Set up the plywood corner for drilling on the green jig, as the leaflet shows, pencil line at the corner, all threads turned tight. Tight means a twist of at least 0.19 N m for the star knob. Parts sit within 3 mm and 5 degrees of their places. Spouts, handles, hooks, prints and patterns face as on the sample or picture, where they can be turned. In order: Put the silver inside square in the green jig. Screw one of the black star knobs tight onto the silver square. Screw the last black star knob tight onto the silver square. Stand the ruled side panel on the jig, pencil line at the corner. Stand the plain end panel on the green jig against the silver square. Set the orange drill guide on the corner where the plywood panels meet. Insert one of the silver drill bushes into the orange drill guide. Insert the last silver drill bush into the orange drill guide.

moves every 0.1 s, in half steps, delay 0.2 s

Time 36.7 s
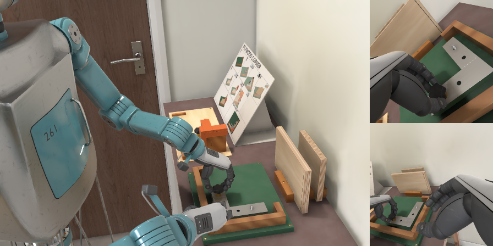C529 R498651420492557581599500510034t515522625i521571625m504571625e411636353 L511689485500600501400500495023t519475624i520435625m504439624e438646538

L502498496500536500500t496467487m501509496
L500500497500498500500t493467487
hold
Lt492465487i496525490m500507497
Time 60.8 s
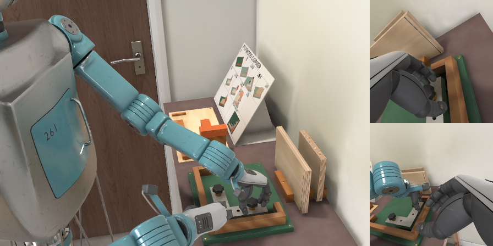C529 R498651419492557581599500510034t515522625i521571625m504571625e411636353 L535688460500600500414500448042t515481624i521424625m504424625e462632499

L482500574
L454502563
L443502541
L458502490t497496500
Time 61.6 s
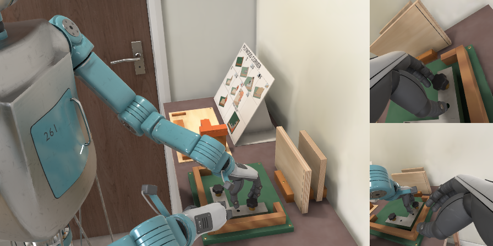C529 R498651420492557581599500510034t515522625i521571625m504571625e411636353 L530688465500600500415500448046t515482625i521419626m504423626e458637506

L545500507
L516500551e507504543
L484500572i500499500
L452500562
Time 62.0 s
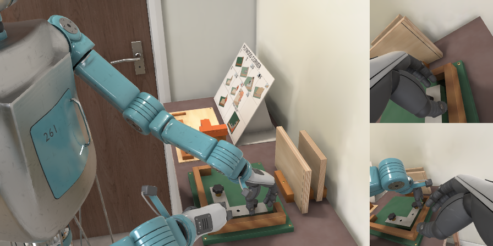C529 R498651419492557581599500510034t515522625i521571625m504571625e411636353 L538688464500600500414500448042t515482625i521425625m504425625e463632502

L442502539
L458502490t498495499
L484500449t500499499
L519500428
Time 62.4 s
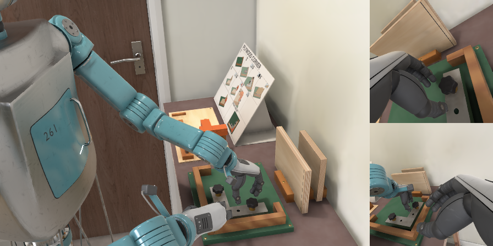C529 R498651420492557581599500510034t515522625i521571625m504571625e411636353 L528688472500600499414500448042t515482624i521424625m504425625e457639513

L544500431t500501500
L552500463i501507500
L545498505i500502500
L518500550
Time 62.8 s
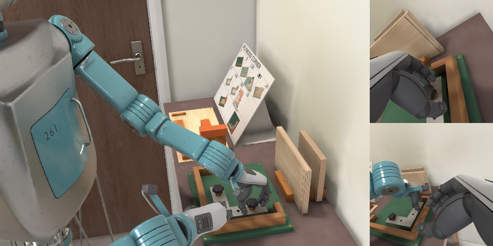C529 R498651420492557581599500510034t515522625i521571625m504571625e411636353 L535688460500600500415500448043t515482624i521424625m504424625e462632499

L486500568
L471502534e483526549
L472502497t493497500
L483502485t491496500
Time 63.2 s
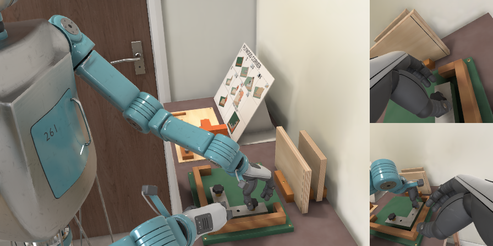C529 R498651419492557582599500510034t515522625i521571625m504571625e411636353 L535688468500600499414500448045t522485624i521425625m504425625e461635507

L494500489t497498500
Lt500499500
Lt501501500
hold
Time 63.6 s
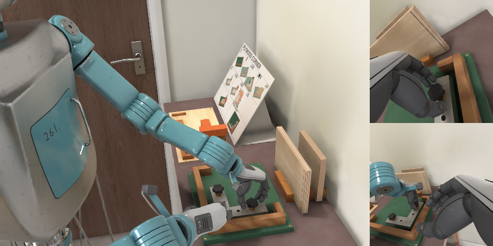C529 R498651420492557581599500510034t515522625i521571625m504571625e411636353 L533688466500600500414500448042t514482624i521425625m504425625e460635507

Lt501495500i500505500m500505500
Lt501495500
L500502500t501495500i500505500m500505500
Lt500496500i500505500m500505500
Lt500496500i500504500m500505500
Lt500496500i500505500m500505500
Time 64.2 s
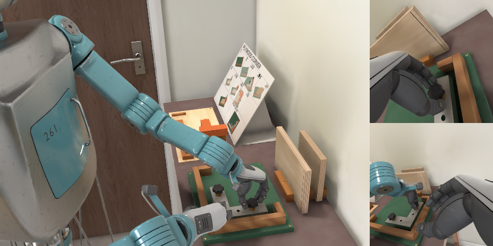C529 R498651420492557581599500510034t515522625i521571625m504571625e411636353 L533688466500600500414500448032t515477624i521430625m504430625e460635507

Lt500499500i500501500m500501500
L500500500t501486496i500509497m500504498
L500500500502510499500t503473491i500517494m500508496
L500500500502528499500t504465485i499523491m500512495
L500498500500542500500t503466486i499522492
